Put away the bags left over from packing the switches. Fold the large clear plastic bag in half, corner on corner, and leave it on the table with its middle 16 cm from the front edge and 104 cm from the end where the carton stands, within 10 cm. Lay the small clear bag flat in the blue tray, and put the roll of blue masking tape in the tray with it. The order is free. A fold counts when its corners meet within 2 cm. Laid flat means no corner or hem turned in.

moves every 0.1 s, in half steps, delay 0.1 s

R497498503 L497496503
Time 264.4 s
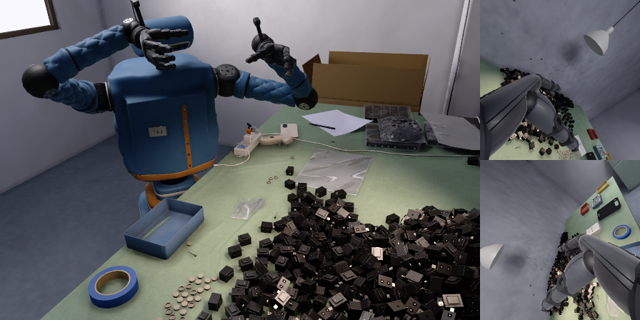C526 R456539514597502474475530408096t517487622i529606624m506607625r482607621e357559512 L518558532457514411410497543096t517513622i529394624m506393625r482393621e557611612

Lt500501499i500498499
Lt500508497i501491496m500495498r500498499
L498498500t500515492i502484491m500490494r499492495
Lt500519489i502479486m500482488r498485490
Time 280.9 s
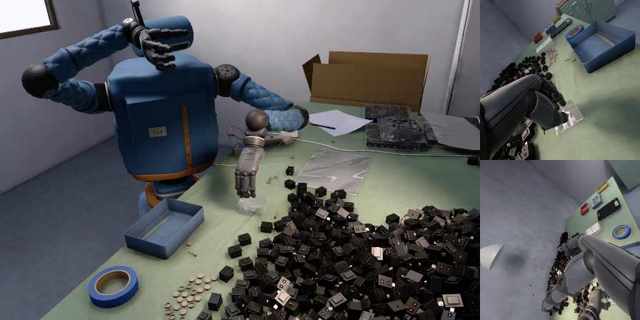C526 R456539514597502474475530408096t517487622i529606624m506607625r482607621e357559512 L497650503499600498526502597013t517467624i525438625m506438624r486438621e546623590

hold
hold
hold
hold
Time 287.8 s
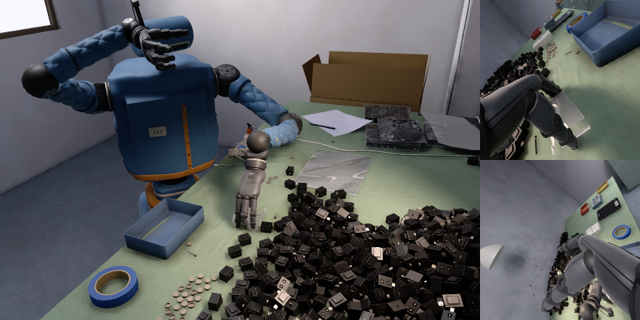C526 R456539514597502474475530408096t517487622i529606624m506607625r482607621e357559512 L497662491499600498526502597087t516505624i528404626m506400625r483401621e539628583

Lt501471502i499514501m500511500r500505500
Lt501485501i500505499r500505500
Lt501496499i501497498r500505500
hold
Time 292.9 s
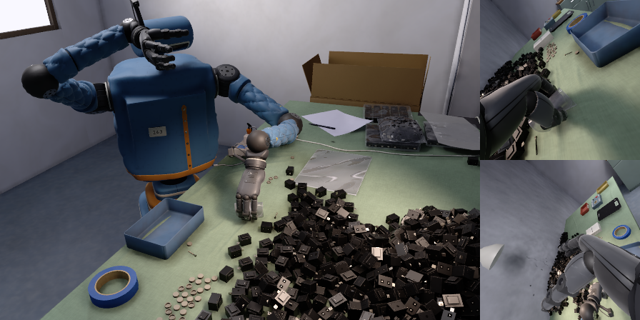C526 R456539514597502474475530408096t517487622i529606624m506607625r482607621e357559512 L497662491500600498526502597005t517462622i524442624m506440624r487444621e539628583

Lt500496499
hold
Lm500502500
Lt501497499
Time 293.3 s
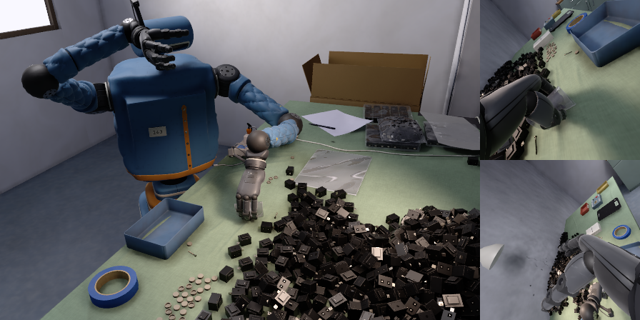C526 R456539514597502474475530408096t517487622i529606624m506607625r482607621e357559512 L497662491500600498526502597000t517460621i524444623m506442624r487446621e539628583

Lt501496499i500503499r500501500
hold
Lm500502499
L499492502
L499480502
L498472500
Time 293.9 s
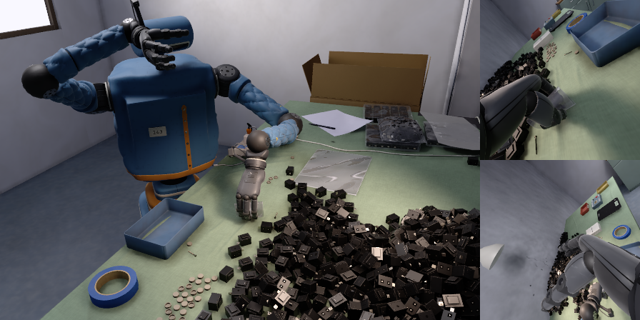C526 R456539514597502474475530408096t517487622i529606624m506607625r482607621e357559512 L497662491500600498526502597000t517460622i524444624m506442624r487447621e539627583

L498470500
L494466501
L492458500
L491462498
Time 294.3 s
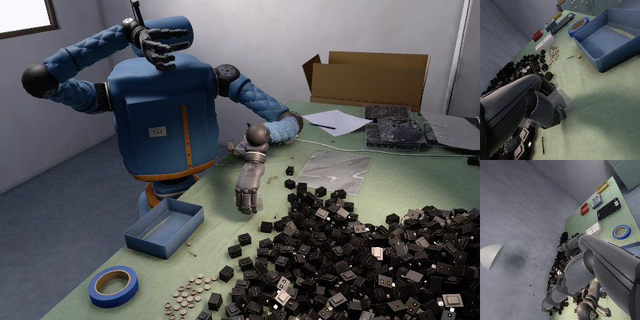C526 R456539514597502474475530408096t517487622i529606624m506607625r482607621e357559512 L497656491500600498526502597000t517460622i524444624m506442624r487447621e539625582

L492472500
L494482501
hold
L498496500
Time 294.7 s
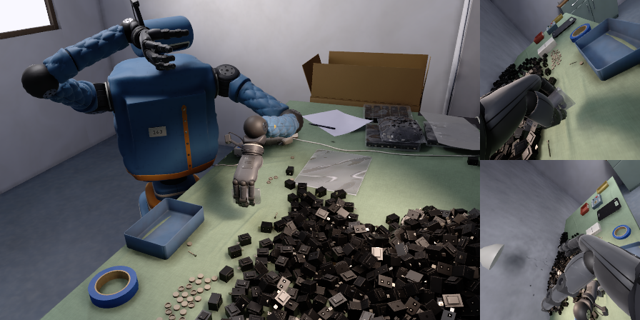C526 R456539514597502474475530408096t517487622i529606624m506607625r482607621e357559512 L495650490500600498526502597000t517460622i524444624m506442624r487447621e539623580

hold
hold
L489490498498500500500
L472480496494500501500
L451470491488500501500
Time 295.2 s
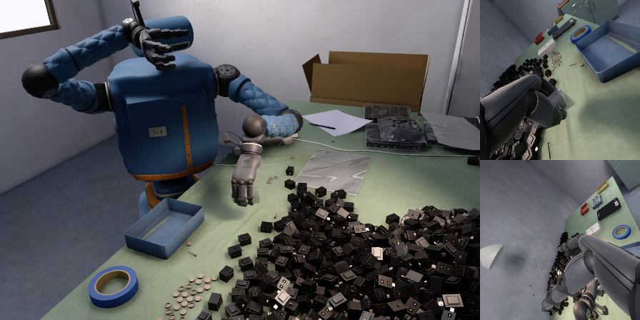C526 R456539514597502474475530408096t517487622i529606624m506607625r482607621e357559512 L493648489499600496526504596000t517460622i524444624m506442624r487447621e538623579

L431462486484500500500
L415462479485502497500
L406468477490506492500
L402480476497508488500e438478437
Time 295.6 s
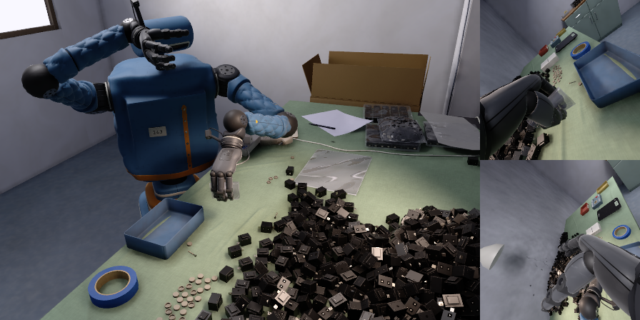C526 R456539514597502474475530408096t517487622i529606624m506607625r482607621e357559512 L475641485501599486528513595000t517460622i524444624m506442624r487447621e530622570

L399490475503512487500
L399498473506512484500
L399502473506512484500
L406510475507512486500
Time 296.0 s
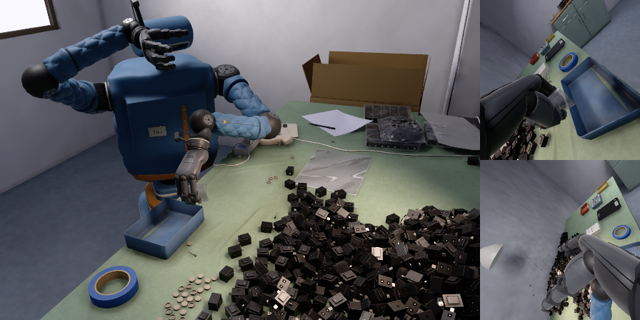C526 R456539513597502474475530408096t517487622i529606624m506607625r482607621e357559512 L453641479512599489538506593000t517460622i524444624m506442624r487447621e512617556

L415520479505512488500
L437534484505510495500
L463552492506504507500
L485560497505500513500
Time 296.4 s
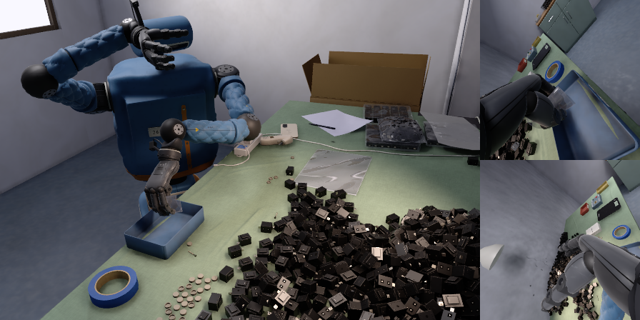C526 R455539513597501474475530408096t517487622i529606624m506607625r482607621e357559512 L440647475516599493544499590000t517460622i524444624m506442624r487447621e500615552

L494554499503500514500
L498542500502500510500e501520506
L500530502
L500516502
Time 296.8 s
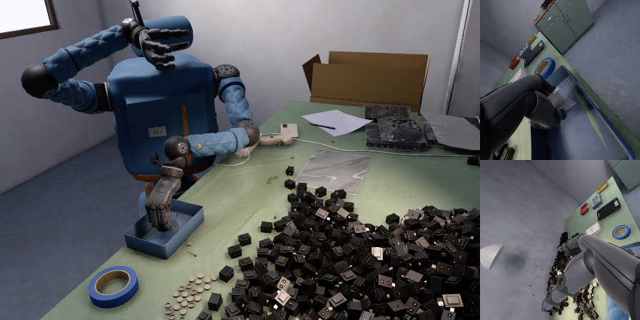C526 R455539513597502474475530408096t517487622i529606624m506607625r482607621e357559512 L438659474508600496544500590000t517460622i524444624m506442624r487447621e499622553

hold
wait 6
Lt500497499i500502499r500499500
Lt500509502i501491502m500490502r499488503
L503498503t499530504i503472503m500475503r497470503
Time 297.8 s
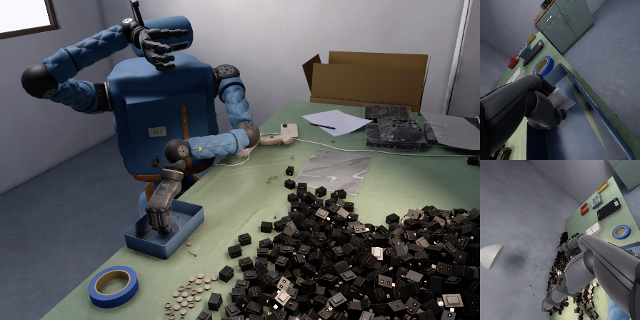C526 R455539513597502474475530408096t517487622i529606624m506607625r482607621e357559512 L438660474508600496543500590000t517460622i524444624m506443624r487447621e499623554

Lt499541502i503467502m500464501r496460500
L500496502t500533500i503470499
Lt500518498m500484498
hold
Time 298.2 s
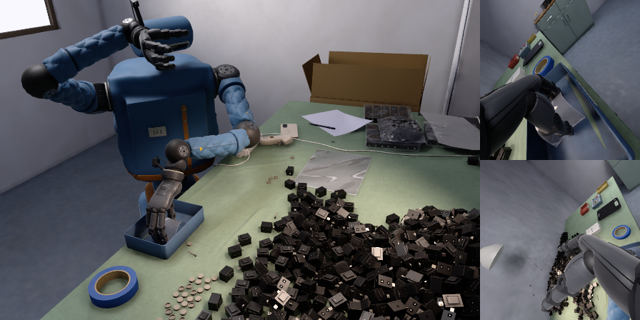C526 R455539513597502474475530408096t517487622i529606624m506607625r482607621e357559512 L438660474508600496543500590071t517497625i527411626m506409626r483408623e499623554

Lt500502499i500498499r500498499
Lt500497501i500502500m500502500r500504499
Lt501500500i500500499m500500499r500499500
Lt500501500i500499500
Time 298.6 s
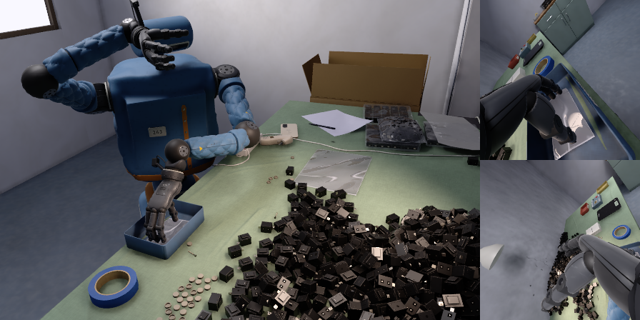C526 R455539513597502474475530408096t517487622i529606624m506607625r482607621e357559512 L438660474508600496543500590083t517503624i528404625m506403625r483405621e499623554

Li500499500m500499500
hold
hold
hold
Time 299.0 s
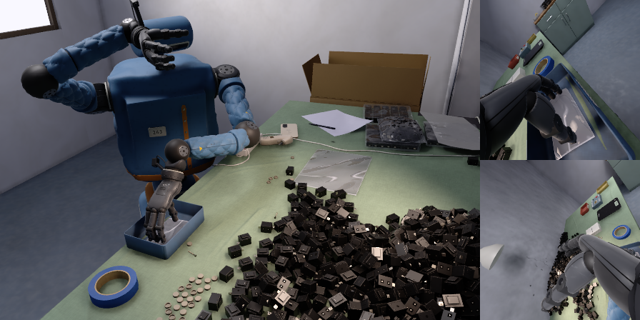C526 R455539513597502474475530408096t517487622i529606624m506607625r482607621e357559512 L438660474508600496543500590084t517504624i528403625m506403625r483403622e499623554

hold
hold
hold
hold
R501502494505502497500t500503501i500497501m500496500r500496500 L500476502
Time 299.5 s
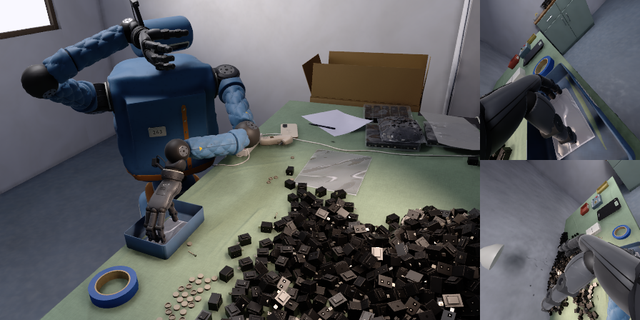C526 R455539513597502474475530408096t517487622i529606624m506607625r482607621e357559512 L438660474508600496543500590084t517504624i528403625m506403625r483403622e499623554

R500506484513504493500t500509502i499491501m500491500r501491500 L501450504
R497512472520506491500t500511501i499489501m500488500r501488500 L503422503
R498518464528510487500t500511501i499488500m500488500r501489500 L512408507t500503500i500497500m500497500r500497500
R498520457531512484500t500511500i499489500m500488500r501488500 L540418521496500499500t500508498i501495500m500491500r499492500
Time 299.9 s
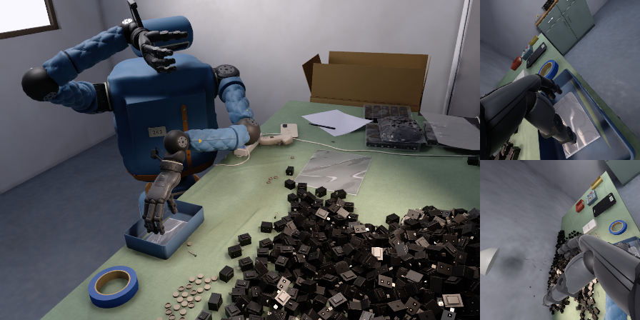C526 R455541509596500472474540412085t517496624i528597625m506598625r483598621e358562511 L438651475508600496543500590084t517504624i528403625m506403625r483403622e499619552

R501520454531510484500t500511500i499489500m500488500r501488500 L570442537491500498500t500513495i501487496m500486497r499487497
R501520454533510484500t500511500i499489500m500488500r501488500 L591464544489500498500t500517493i502484493m500484494r498484493
R500520457533512484500t500511500i499489500m500489500r501489500 L598480549490500500500t500518492i502483490m500486492r498484490e596510551
R498520457531512484500t500509500i500495500m500495500r500495500 L600488550489500498500i501488492m500488492r499488493
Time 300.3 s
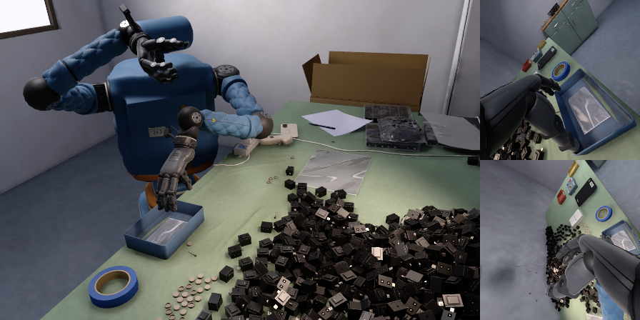C526 R455546497593496462474566429054t517511624i527581625m506581625r484581621e359569508 L454637482508599489544506590096t517520618i530387620m506386620r481386617e519616560

R496522458531510484500t500502500i500496500m500496500r500496500 L600488550489500498500i501493495r499493496
R494524456533510484500t500502500 L598488549489500498500t500503498m500496498
R494524456533512484500t500503500i500497500 L598486549489500498500
R494524458531514484500t501514498i499491499m500496499 L598488549489500498500
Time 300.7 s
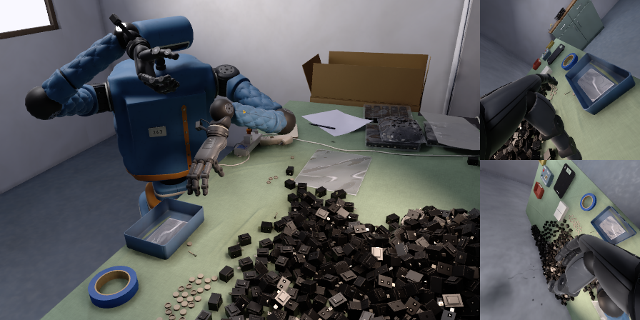C526 R454551488589495455478582447043t517516624i526576625m506576625r485576621e358574507 L474634491509598481543513589096t516529614i531378613m506377614r480377611e533618571

R492526459531514484500t500503500i500498500m500499500 L598488551489500498500
R490528459531516484500t499498500i500503500m500501500 L597490553489500498500
R490528459529518483500 L595490553487500499500e555488602
R490530459529518483500t500497500m500501500 L592492558487500499500e551478611
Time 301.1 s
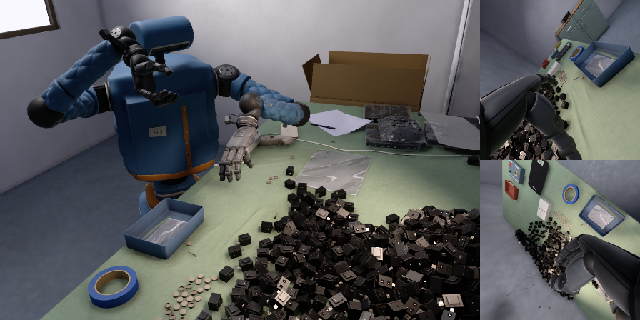C526 R452558477582497443485595474037t517521624i526574625m506575624r485575621e359581505 L498632503510595471544522587096t516530613i531378613m506377614r480377611e551618597

R488530460529518483500 L591494561489500498500e541476612
R486532460529518485500 L587496564497500497500
R486532460529518485500 L586498566503500495500
R484534461529518483500 L584498568505500495500
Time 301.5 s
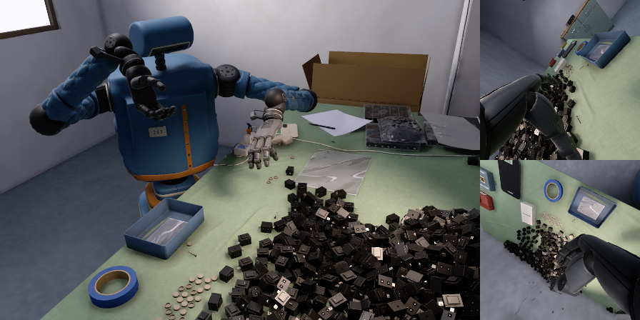C526 R450565468574500433494600495040t517519624i526575625m506575624r485575621e359585505 L516631514511593465544526586096t516530613i531378613m506377614r480377611e558613616

R483534463529518483500 L580500569507498494500
R481534463529518483500 L577504572509498494500
R481534465529518485500 L576504577509498494500
R481534465529518485500 L574506577509498494500
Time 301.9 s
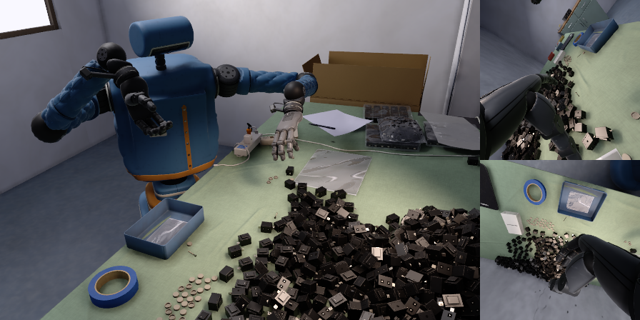C526 R446575458564509423510598520040t517519624i526575625m506575624r485575621e359592504 L537632531516594470545520587096t516530613i531378613m506377614r480377611e559598643

R481536465527520483500 L574506577507500494500
R480536466527522483500 L574508579507500494500
R478536468527522483500 L572510577509498494500
R479538470525522486500 L571520574509498494500
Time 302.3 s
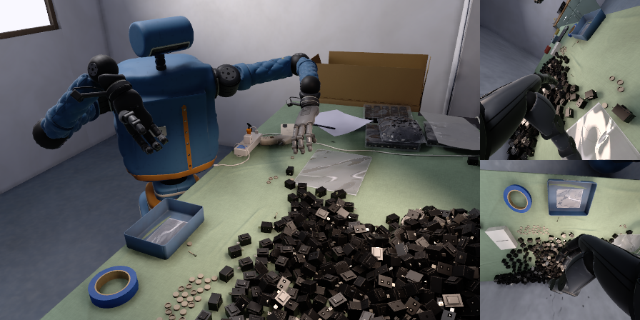C526 R442583450553519417526589537040t517519624i526575625m506575624r485575621e358597504 L554634549520595475545513588096t516530613i531378613m506377614r480377611e553583659

R477538471525522486500 L572532567507500494500
R477538471525524484500 L565540558507500494500
R475538471525524484500 L554542547507500496500
R475538471527522485500 L536532530505500497500
